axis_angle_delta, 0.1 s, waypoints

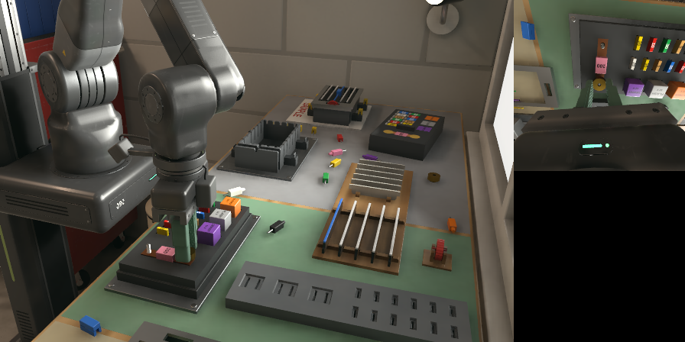R 410 -251 63, 0 0 -100, -16 99 0, 23. Base. Camera 697 -773 466, -29 85 -43, 95 33 0

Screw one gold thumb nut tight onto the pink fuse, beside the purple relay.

position: -0.1 0.0 -0.2; rotation: 0.00 0.00 -1.00 16.0; gripper: 0.0
base: 0.0 0.0 0.0
